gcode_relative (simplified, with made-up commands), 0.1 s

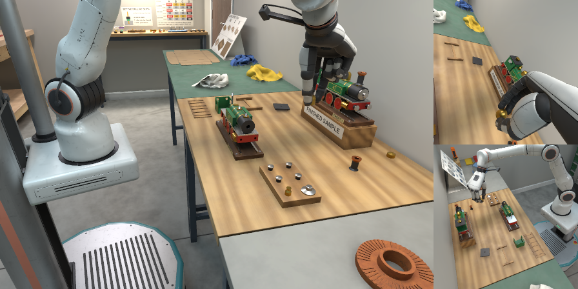R 626 -307 1022, 2 -1 -100, 90 44 1, 17, tips 22 44 177, 33 83 178, 9 82 178, -14 61 80, -31 60 72. Base. Camera 89 -829 1260, 39 79 -48, 90 -44 1

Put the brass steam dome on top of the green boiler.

G91 G1 X-10.7 Y11.0 Z-0.2 A0.3 B0.0 C4.0 S2.1
